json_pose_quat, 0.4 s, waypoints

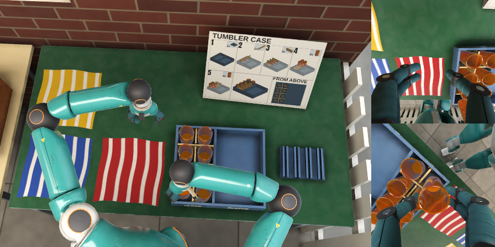R 325 36 161, -1 0 -100, -94 35 1, 46, tips 0 -32 145, 12 31 146, -12 31 147. L 473 258 198, 0 1 -100, 35 -94 -1, 50, tips 0 34 146, 12 -33 146, -12 -33 146. Base. Camera 129 -93 1461, 29 17 -94, 47 -88 -1
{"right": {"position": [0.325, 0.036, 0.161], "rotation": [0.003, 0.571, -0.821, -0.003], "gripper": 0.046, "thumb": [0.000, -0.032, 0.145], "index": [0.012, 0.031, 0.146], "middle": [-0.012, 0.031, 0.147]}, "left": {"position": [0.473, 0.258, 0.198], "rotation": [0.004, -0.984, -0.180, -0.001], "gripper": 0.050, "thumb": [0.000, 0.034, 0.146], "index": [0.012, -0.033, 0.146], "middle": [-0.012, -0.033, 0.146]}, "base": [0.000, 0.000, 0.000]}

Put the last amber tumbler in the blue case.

{"right": {"position": [0.327, 0.036, 0.158], "gripper": 0.031, "thumb": [0.000, -0.015, 0.141], "index": [0.012, 0.018, 0.143], "middle": [-0.012, 0.017, 0.144]}, "left": {"position": [0.473, 0.257, 0.198], "middle": [-0.012, -0.033, 0.147]}}
